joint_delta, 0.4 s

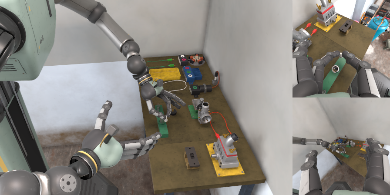R joints -39 40 48 130 -57 34 157, 384 -281 1081, 54 83 -14, 76 -55 -35, 126, tips 0 -75 145, 23 74 147, 0 74 147, -23 74 147. L joints 30 47 -68 109 -18 -23 139, 506 38 809, 48 -61 -63, -81 -59 -4, 4, tips 0 11 145, 23 -86 141, 0 -11 146, -23 -86 141. Torso joints 763. Camera 419 -775 1575, 1 77 -64, 100 -2 -1

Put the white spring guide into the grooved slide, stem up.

R500500501501500500500500 L488534508513504522498496t500496499i500500500m500506498r500500500
